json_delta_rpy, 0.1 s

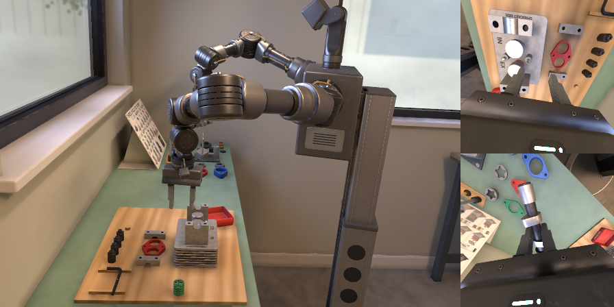R 570 -203 1126, 0 0 -100, -90 43 0, 18. L 439 392 1018, 1 0 -100, 99 16 1, 49. Base. Camera 80 1431 1533, 20 -93 -30, -97 -22 6

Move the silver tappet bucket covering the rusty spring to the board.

{"right": {"grip": 0.07}, "left": {"position": {"x": -9.5, "y": -4.9, "z": -4.1}, "rotation": {"roll": 0.0, "pitch": 0.0, "yaw": 1.7}}}
